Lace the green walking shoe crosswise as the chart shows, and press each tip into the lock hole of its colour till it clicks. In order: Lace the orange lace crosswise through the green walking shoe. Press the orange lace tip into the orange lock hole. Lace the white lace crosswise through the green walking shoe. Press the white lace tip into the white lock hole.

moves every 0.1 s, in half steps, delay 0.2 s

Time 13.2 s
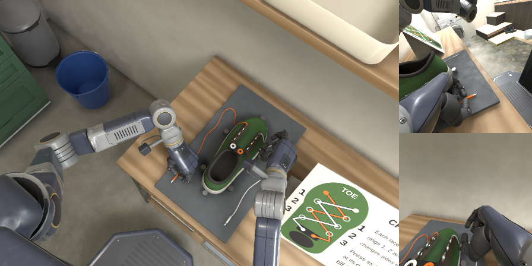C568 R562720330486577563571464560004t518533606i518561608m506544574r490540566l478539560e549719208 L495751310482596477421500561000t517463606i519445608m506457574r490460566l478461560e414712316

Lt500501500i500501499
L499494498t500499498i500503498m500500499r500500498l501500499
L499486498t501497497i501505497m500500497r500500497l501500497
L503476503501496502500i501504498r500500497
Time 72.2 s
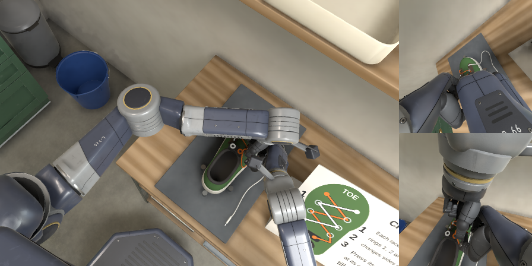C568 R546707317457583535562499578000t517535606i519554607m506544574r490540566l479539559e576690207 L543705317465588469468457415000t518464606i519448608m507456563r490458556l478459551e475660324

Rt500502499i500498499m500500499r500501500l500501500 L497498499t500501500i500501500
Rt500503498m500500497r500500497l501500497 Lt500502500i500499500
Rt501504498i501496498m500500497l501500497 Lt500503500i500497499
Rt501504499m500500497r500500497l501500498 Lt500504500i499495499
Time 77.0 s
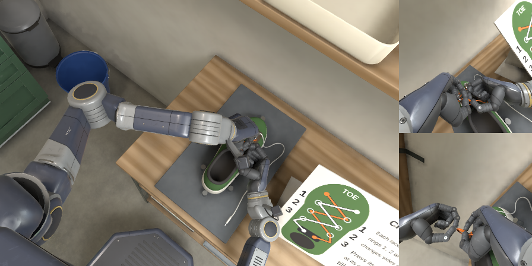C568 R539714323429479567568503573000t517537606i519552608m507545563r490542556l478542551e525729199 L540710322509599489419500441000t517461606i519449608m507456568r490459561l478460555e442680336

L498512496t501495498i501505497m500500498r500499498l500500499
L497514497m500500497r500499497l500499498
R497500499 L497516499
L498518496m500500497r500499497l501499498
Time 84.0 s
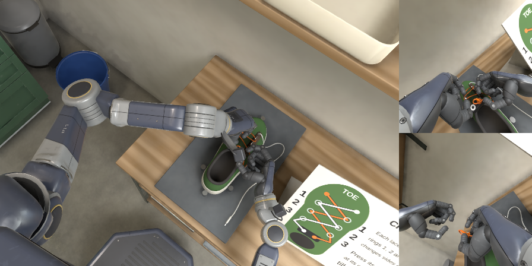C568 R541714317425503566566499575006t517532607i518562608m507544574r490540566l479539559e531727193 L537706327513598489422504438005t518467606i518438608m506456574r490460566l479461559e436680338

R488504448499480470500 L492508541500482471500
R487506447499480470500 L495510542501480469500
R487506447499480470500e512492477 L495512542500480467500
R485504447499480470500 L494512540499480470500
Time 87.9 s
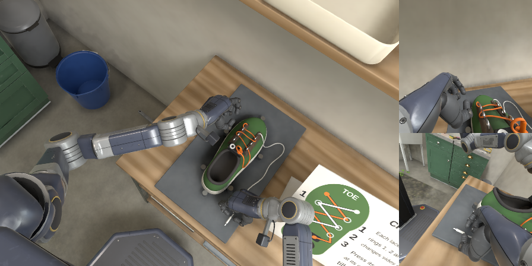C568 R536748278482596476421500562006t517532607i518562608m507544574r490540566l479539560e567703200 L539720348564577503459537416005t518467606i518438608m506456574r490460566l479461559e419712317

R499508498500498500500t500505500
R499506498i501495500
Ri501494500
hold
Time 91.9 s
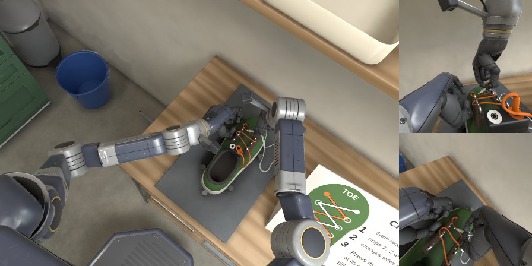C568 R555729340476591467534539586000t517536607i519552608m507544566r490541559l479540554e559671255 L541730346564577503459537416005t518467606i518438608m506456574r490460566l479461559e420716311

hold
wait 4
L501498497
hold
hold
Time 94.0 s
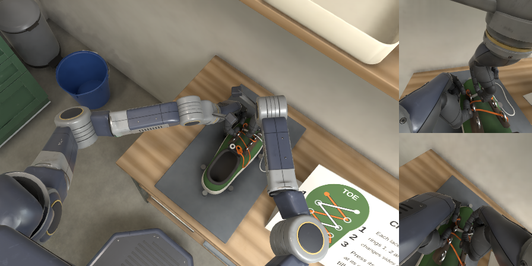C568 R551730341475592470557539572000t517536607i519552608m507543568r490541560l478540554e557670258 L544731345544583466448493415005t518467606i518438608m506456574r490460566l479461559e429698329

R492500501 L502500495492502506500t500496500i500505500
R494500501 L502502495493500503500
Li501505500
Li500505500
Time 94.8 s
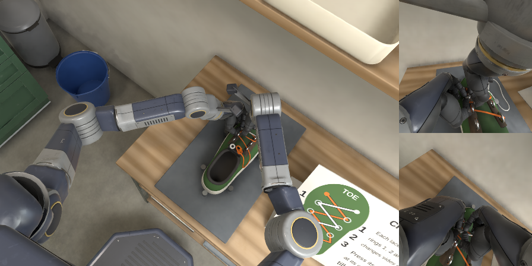C568 R548730342475592470558539572000t517536607i519552608m507543568r490541560l478540554e556670259 L544732344540581458447483417000t517463606i519445608m507456574r490460566l479461559e432696330

Rt501502499i500499499 L500498496t501496498i501504497m500500497r500500497l500500498
Rt500501500i500499500 Ll501500497
Rt500498500i500502500 Lt501497499i500503499m500500497r500500497
Rt500497500i500503500 Lt501498499i500502499m500500497r500500497l501499498
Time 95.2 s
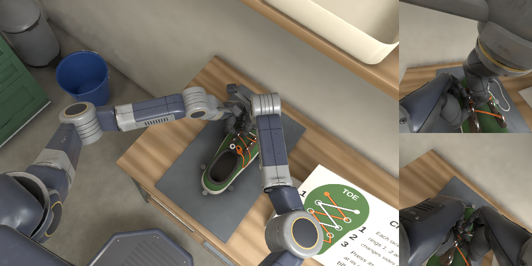C568 R548730342475592470558539571000t517536607i519552608m507543568r490541560l478540554e556670259 L544732344540581458447483417000t517464606i519447607m507456573r490460564l479461558e432696330

Rt500495500i500504500 Lm500500497r500499498
Rt500495500i499508500m500500502r500500502l500500502 Lm500500497l500499499
Rt500499500m500500504 Lt501498500
Rm499500505r500500502
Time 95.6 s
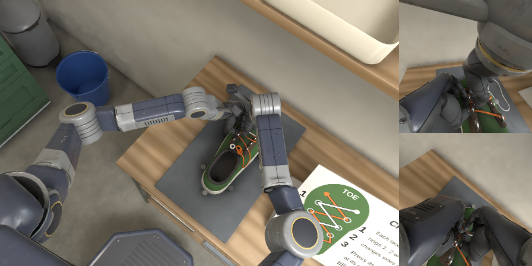C568 R548730342475592470558539572001t517533606i519555609m507543568r490541560l478540554e556670259 L544732344540581458447483417000t517464606i519447608m507456569r490460561l479460555e432696330

Rr500500502l500500502
Rt500501500r500500502
Ri500500499m500500501r500500502 Lt501497499i501503499r500500499l500500499
Rr500500502l501500501 Li501503498m500500499r500499498
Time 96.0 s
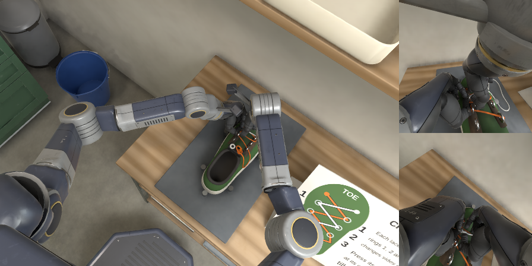C568 R548730342475592470558539572005t517532607i518561609m506543573r490541563l478540557e556670259 L544732344540581458447483417000t517463606i519447608m507456568r490459561l479460555e432696330

R501496497 L499500498t501496498i501504498m500500498l500499498
R501494497r500499501 L496500500t501495498m500500498r500499498
R503490497r500499501l500499501 L490500502501500502500t500496498m500500498r499499498l500499498
R504484498 L485500505t500497499i500503499l500500499
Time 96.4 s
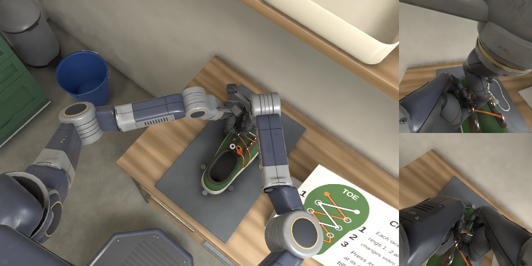C568 R548730342475592470558539572004t517533606i518561608m506543574r490541565l479540558e556669259 L544732344540581458447483417000t517463606i520447608m507456566r490458559l479459553e432696330

R504478498 L484500507501500502500m500500501r500500501l500501501
R504474498 L485500505502498504500m500500502r500501502
R504476498 L488498503l501501502
R503480497 L492498501503498503500
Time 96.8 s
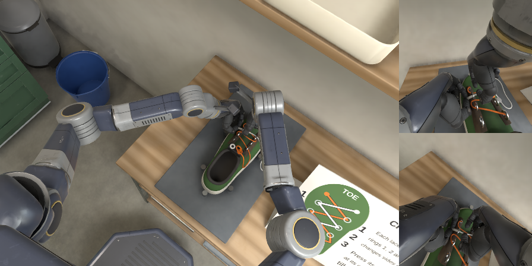C568 R549727342475592470558539572004t517533607i518561608m506543574r490540566l478539559e556668259 L542732345539582458447483417000t517463606i519447608m507456565r490458558l478459552e430697330

R503488497 L496498500
hold
hold
R498498496 Lm500500501r500500501
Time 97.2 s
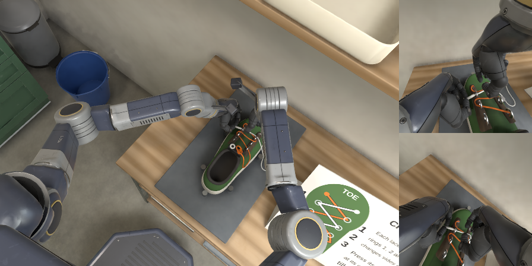C568 R550723342475592470558539572004t517533607i518561608m506543574r490540566l478539559e556666259 L540732346538583460449483416000t517463606i519447608m507456567r490459560l479460554e429696330

hold
L497498499
L496498500
R499496498503500501500 L492498501503500501500e495494504
R498494496505500502500 L486496504506500499500e488496503
R500496496506498504500 L483494506512500497500e482504499
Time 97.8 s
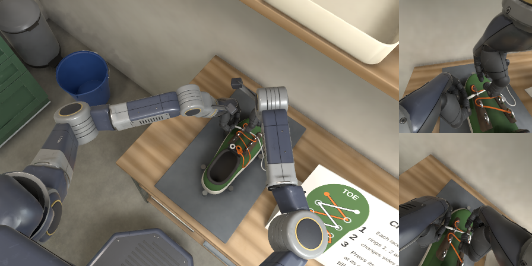C568 R550723342475592470558539572004t517533607i518561608m506543574r490540566l478539559e557666259 L539732347538583460449483416000t517463606i519447608m507456567r490459561l479460555e429696330

R500496496510498507500 L483496506517500494500e478510495
R495496498512498508500 L484494503524500494500
R488498499512496508500 L485490500527500492500
R479502498512496508500e512508488 L488484497529500491500
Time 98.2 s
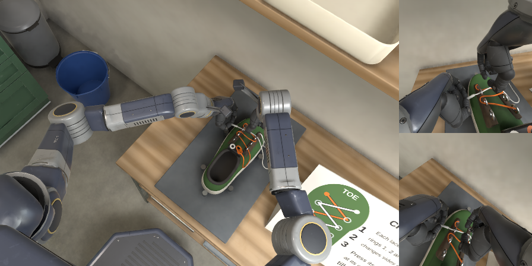C568 R550722342472593475556537575004t517533607i518561608m506543574r490540566l478539559e560668255 L536732349540586469449493415000t517463606i519447608m507456567r490459561l479460555e423698330

R474502501510498508500 L491480495532500492500
R470502502510498508500 L492480493532500492500
R470504502510498508500 L492480493530500493500
R476504500509498505500 L495482494525502493500
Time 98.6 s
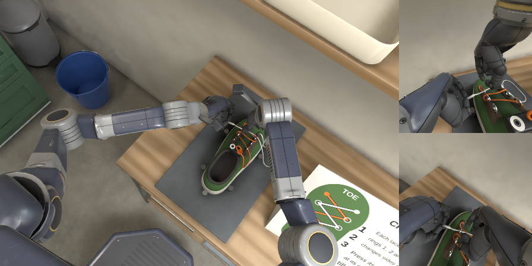C568 R545723343467593482552534579004t517533607i518561608m506543574r490540566l478539559e563671252 L534728349545589490449516416000t517463606i519447608m507456567r490459561l479460555e418702326

R482502499508498503500 L498486495519502494500e491510489
R489500500 L498492496512500497500e495506494
Le499502498
L498498496502500499500
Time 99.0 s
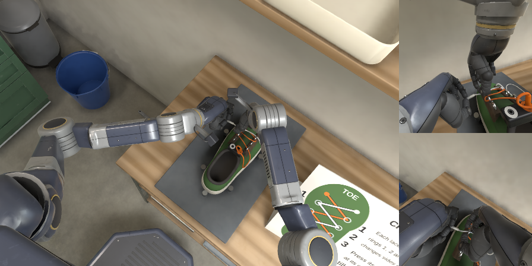C568 R540724344463592488549530582004t517533607i518561608m506543574r490540566l478539559e563673251 L533725349549587504449533420000t517463606i519447608m507456567r490459561l479460555e416705323

hold
hold
R495500498501500502500
R489502500
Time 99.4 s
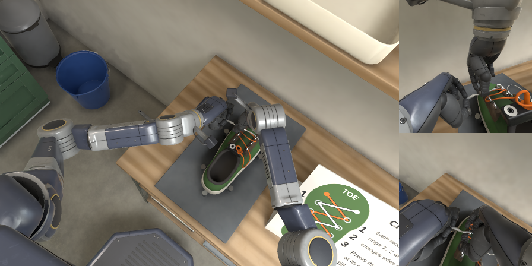C568 R540724344463592488549530582004t517533607i518561608m506543574r490540566l478539559e563673251 L533725349550587506450534421000t517463606i519447608m507456567r490459561l479460555e416706322

R486506504502500504500
R485506505t500504500i500496500 L499500498
R486504504501498502500i500495500
R492502501t500504500
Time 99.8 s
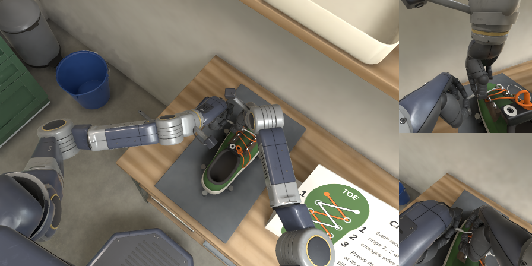C568 R538725345461592488549531582004t517533607i518561608m506543574r490540566l478539559e563674251 L533725349550587506450534421000t517463606i519447608m507456567r490459561l479460555e416706322

Ri500495500
Ri500495500
Rt500502500i501495500
Rt500502500
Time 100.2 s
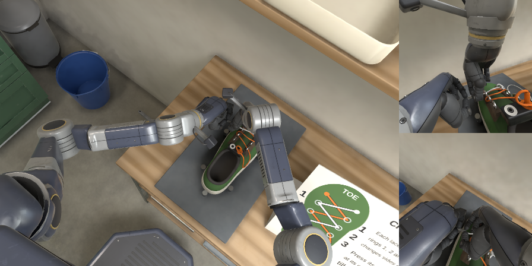C568 R536725345461591488548531582000t517537607i519555608m506543574r490540566l478539559e562675252 L533725349550587506450534421000t517463606i519447608m507456567r490459561l479460555e416706322

Rt500500499i500499499 Lt500498499i500502498
Rt500502497i500497497m500500499r500500499l501500499 Lt500499500i500501500
Rt501505496i501495496m500500497r500500497l501500497 Lt500501500i500499500
Rt501506497i501494497 Lt500502500i500498500
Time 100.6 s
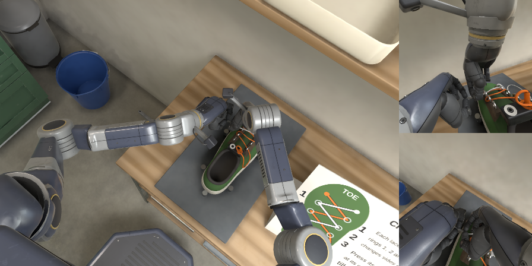C568 R536725345461591488548531582000t517537607i519553608m506543574r490540566l478539559e562675252 L533725349550587506450534421000t517463606i519447608m507456567r490459561l479460555e416706322

Ri501494497m500500497r500500497l501500497 Lt500504500i500496500
Rm500500497r500500497l501501498 Lt500505500i499494500
Rm500500497l501501498 Lt500503500i499493500m500500502r500500502l500500502
Rm500500497r500500497l500500498 Lt500501500m500501505l500500503
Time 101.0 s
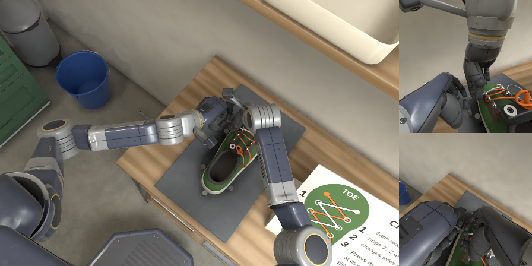C568 R536725345461591488548531582000t518537606i519553608m506543570r490540562l479539555e562675252 L533725349550587506450534421002t517467606i519443608m507456568r490459561l479460555e416706322

Lt501499500m499501505r500500502
Rm500500497r500501497l500500498 Lm499500504r500500502l500500502
L499498498r500500502l500500502
R502496495m500500497r500501498l500501498 L497496499
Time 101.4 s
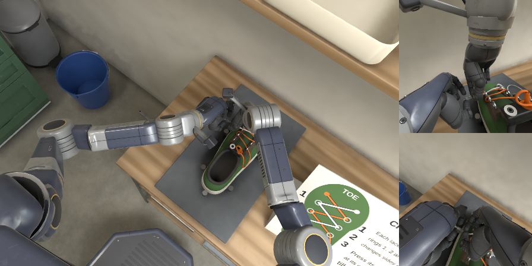C568 R536725345461591488548531582000t518537606i519553608m506543566r490540559l479540553e562675252 L533725349550587506450534421005t517467606i518438608m506457573r490459563l478460558e416706322

R506492493502500499500 L494496501i500501499m500500501r500501501
R513480490505502498500m500501498r500501499l500501499 L493494503r500501501l501501501
R520464486510502493500 L491492504
R531442482518504487500 L491488504r500500501
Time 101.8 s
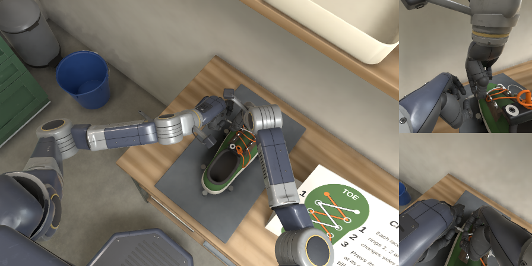C568 R538724345462592490549529582000t518537606i519553608m507544563r490541557l479541551e563674250 L532724349550587505449534421004t518467606i518439608m506457574r490459565l478461559e415705322

R534426478524506485500m500501500r499501499l500501500e539476456 L492486501499500503500r500500501
R534418474524506485500e539470454 L496484500496500506500
R535414471521504484500e533470457 L501484497492500510500t500497500i500503500
R535416471520504486500e529470458 L504486494485500516500t500498499i500502499
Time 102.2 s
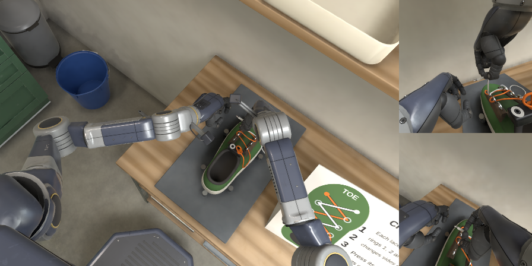C568 R546709341472596507554510584000t518537606i519553608m507545563r490542556l478542551e571669241 L530722350548588504449532420004t518467606i518439608m506457574r490460566l479461560e414703324

R534418469517504488500 L507484492481500522500t500498500i500503500
R534418467515502489500 L509484491479500527500t500500499i500501499e547440540
R534418467514502492500 L510484489477500528500t500498499i500503499m500500498r500500498l500499498e553438535
R534418467512502492500 L512484488476500529500t500501500i500501500m500499500r500501500l500499500
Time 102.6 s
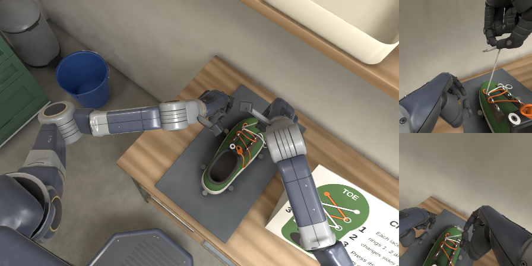C568 R553693336481596519556495583000t518537606i519553608m507545563r490542556l478542551e576665234 L531719349537593494446516417001t518465606i518441608m506457574r490460566l479461560e419697330

R533420465512502492500 L512484488476500529500t500499500i500503500m500500499r500500499l500500499
R533420465514504492500 L510484489476500529500t500501500i500500501m500500501r500500501l500500501
R533420465513504490500e512474464 L510486489476500529500t500497499i500503499m500500499r500500499l500500499
R531420466511502491500e509470465 L510486489478500530500t500500501i500499500m500500501r500500501l500500501e537474499
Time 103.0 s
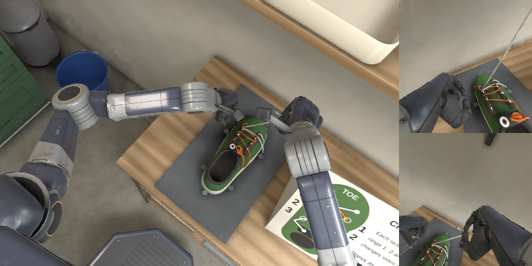C568 R562673329488594531557481580000t518537606i519553608m507545563r490542556l478542551e581658223 L533716346513596474446485417000t518464605i518443608m506457573r490460565l479461559e434682337

R532420468512502492500e507472466 L510486489478500530500e569458497
R532420468514502492500e505478467 L510486489476500530500e574454493
R534424467514502492500e504480470 L511486491477500528500e569458487
R533440465510502493500 L507490490480500524500
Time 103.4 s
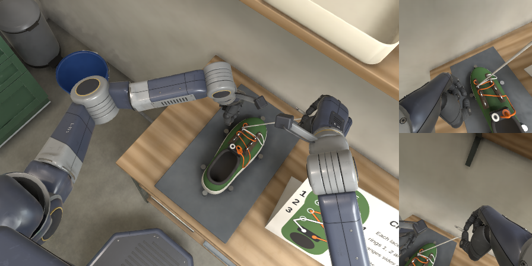C568 R570655322496592540557470576000t518537606i519553608m507545563r490542556l478542551e582651215 L535713343492590457452459422000t518464606i519442608m506457574r490460566l478461560e449673337

R532462468508502494500 L505492491484500518500
R524496476505502496500 L506494493490500511500
R516530486 L506496493494500507500
R503562497498500501500 L507498492497500503500
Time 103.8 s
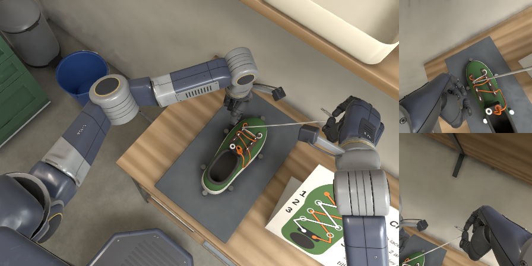C568 R577647316500589546557462573000t518537606i519553608m507545563r490542556l478542551e583651208 L536711341480582446459443429000t518464606i519442608m506457574r490460566l478461560e459668333

R492584506496500502500e500542491 L508502490
R482594513496500502500 L510502489
R476598515495502502500 L510502489
R475598518495502502500e495548513 L510502489
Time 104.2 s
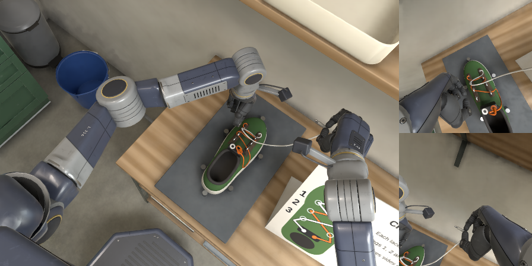C568 R577661316500590544557464574000t518538606i519553608m507545563r490542556l478542551e584658206 L538711339478581445460441430000t518464606i519442608m506457574r490460566l478461560e462667332

R477598517495500502500e493544514 L512500488
R477598517495500502500e491550513 L512500488
R477598517495500504500e488548517 L512500488
R476598515495500504500i501493495r500501500 L511502486
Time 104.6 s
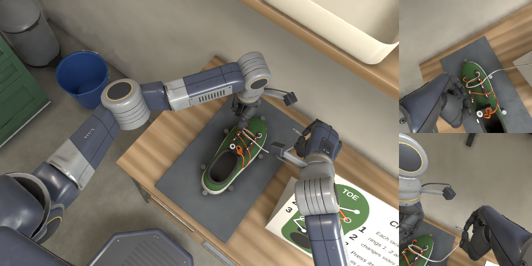C568 R572686321498592540559469575000t518538606i519553608m507545563r490542556l478542551e582672208 L542712337478581445460441429000t518464606i519442608m506457574r490460566l478461560e466667330

R478596514494500507500 L509504487
R479590512494502511500e483548510 L508508490
R476584506497502517500e484542503 L508512490
R478574499498502525500 L507518490
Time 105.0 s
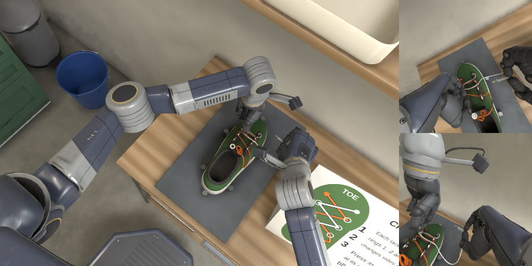C568 R568705324493593536560475576000t518537606i519553608m507545563r490543556l478542551e579680210 L544712335478581445460441429000t518464606i519442608m506457574r490460566l478461560e467667329

R479568496499502531500 L504524494
R479560496498502534500 L504528494
R479554498496502535500 L504530494
R481542502497500532500e489516500 L501528493
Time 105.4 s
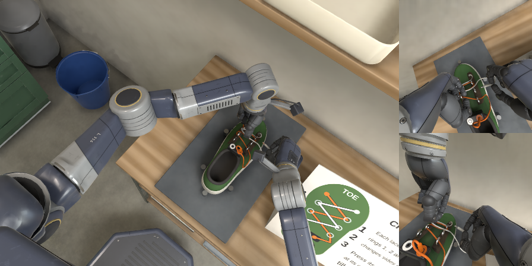C568 R562724324472590535565491575000t518537606i519553608m507545563r490543556l478542551e574692209 L547718333478581445460441429000t518464606i519442608m506457574r490460566l478461560e469669327

R485530505499500527500e493510503 L502524495
R489518505498500521500e496506506 L500516496
R491508504499500513500 L498512496
R495502502
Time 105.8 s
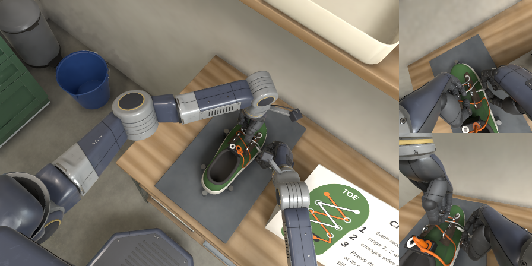C568 R558731325454582533566507575000t518537606i519553608m507545563r490543556l478542551e572695209 L548724332478581445460441429000t518464606i519442608m506457574r490460566l478461560e470672326

hold
L497498499
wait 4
L496498500
hold
hold
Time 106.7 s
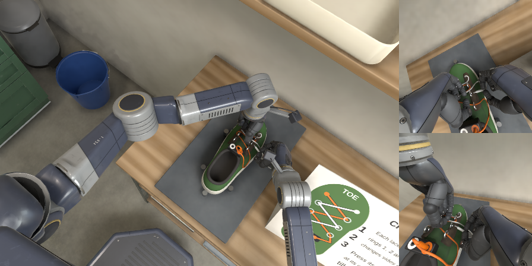C568 R558731325452581533566508575000t518537606i519553608m507545563r490543556l478542551e572696209 L548724332478581445460441429000t518464606i519442608m506457574r490460566l478461560e470672326

hold
R498498501499498498500t500505498 L497502497506502495500
R496498502496494495500t500504498i502494496 L495504494513504490500
R495496502494490492500 L494506492518506485500
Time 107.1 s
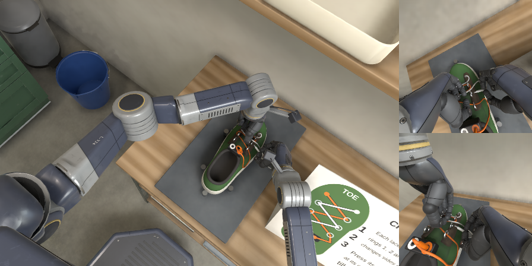C568 R558731325452581533565508575000t518537606i519553608m507545563r490543556l478542551e572696209 L548724332479581446460442429000t518464606i519442608m506457574r490460566l478461560e470672326

R495496502496488491500i501494496 L495510489519508483500e462518517
R493496503i500495496 L497510493515508484500e469514514
R491498504502496499500 L498510496510506489500e482508508
R490496507 L501508502506502493500e496506502
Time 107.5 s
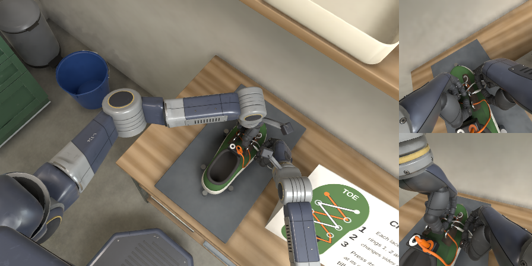C568 R557731326455585527560507579000t517537606i519553608m506545563r490543556l478542551e573693212 L547727331486589458450457425000t518464606i519442608m506457574r490460566l478461560e463676329

R490496507501500502500i501495497 L504504505
R490496507 L504502505
R488496508501500502500 Li500500501
R488494508
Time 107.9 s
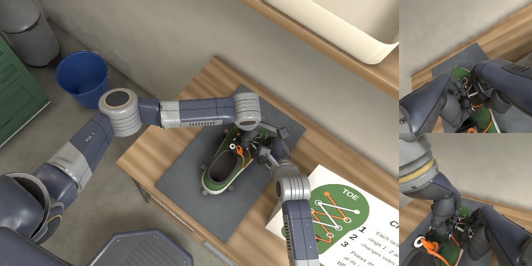C568 R555731327454584527560507580000t517537606i519553608m507545563r490543556l478542551e573693213 L548728331489591461448461424000t518464606i519442607m506457574r490460566l478461560e460677330

R488494508 Lt500496500i500504501
R490494507 Li500505500
R494496505 L500500500i501506500
R495496502 Lt500502500i501503499
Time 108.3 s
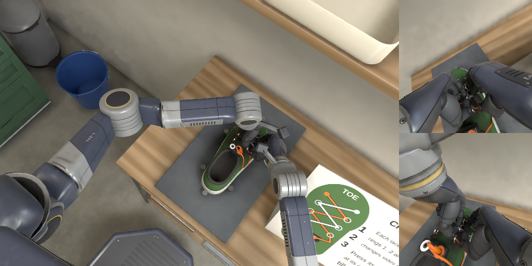C568 R553730329453584528559507580000t517537606i519553608m507545563r490543556l478542551e573693215 L549728332489591461448461424000t518463607i519444609m506457574r490460566l478461560e461677330

Lt501498499i501503498r500500499l501500499
Lt501495497i501505497m500500497r500500497l501500497
hold
Lt500496498i500504498m500500497r500500497l500500497
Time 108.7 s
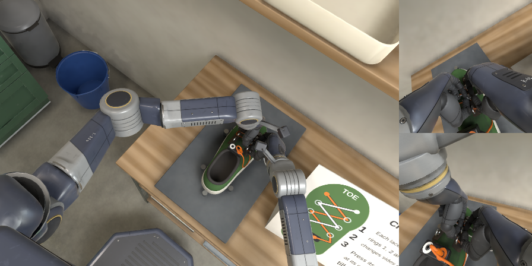C568 R553729330453584528559507580000t517537606i519553608m507545563r490543556l478542551e573692216 L549729332489591461448461424000t517463607i519446608m506457574r490460566l479461559e461677330

Lm500500497r500500497l500500498
Rt500503499i501496498 Lt501495498i501505497m500500497r500500497l500500498
Rt500501500i500499499 Li501505497m500500497r500500497l501499498
Rt500499500i500501500 Lm500500497r500500497l501499498
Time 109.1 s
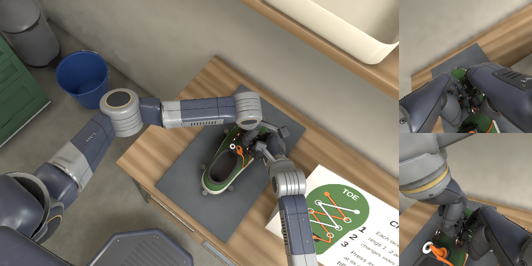C568 R553729330453584528559507580000t517537606i519553608m507545563r490543556l478542551e573692216 L549729332489591461448461424000t517462606i519446608m506457569r490460562l479461556e461677330

Rt500498500i500502500 Lt501495497m500500497l500499498
Rt500496500i499504500 Lm500500497r500499498l500500498
Rt500495500i499505500 Lm500499498l500499498
Rt500498500i499506500m500499505r500498503l501498502
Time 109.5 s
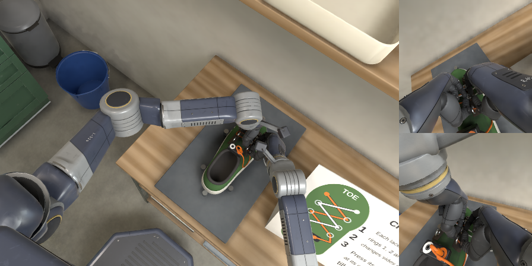C568 R553729330453584528559507580000t517536606i519554608m507545563r490543556l478542551e573692216 L549729332489591461448461424000t517462606i519446608m506457565r490460559l479459553e461677330

Rm500499506r500499503l500499503 Lm500499499r500499499l500499499
Rm500500506r500498506l501498505
Rm500500506r500499505l500499503
Rm500499505r500500504 Lm500499499r499499499
